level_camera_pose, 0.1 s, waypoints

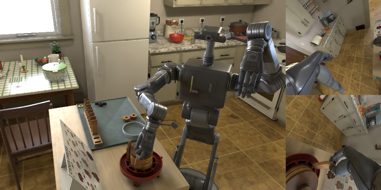R 10 779 902, -38 88 28, -7 27 -96, 2, tips 14 38 124, 24 54 126, 7 56 125, -10 43 56, -22 41 51. L 391 409 869, 0 100 0, 40 0 92, 96, tips 15 12 123, 21 -106 124, 4 -106 125, -13 -107 122, -28 -104 102. Base. Camera 999, 1 46 89, 100 -3 0
R503695475462588528493527404002t500500500i500500500m500500500r500500500l500500500 L598602467500600500540500592096t500500500i500500500m500500500r500500500l500500500 B500500500

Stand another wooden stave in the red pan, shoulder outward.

R505696476462588528492527404000t503523490i497488495m499490495l501499501 L597602467500600500540500592096
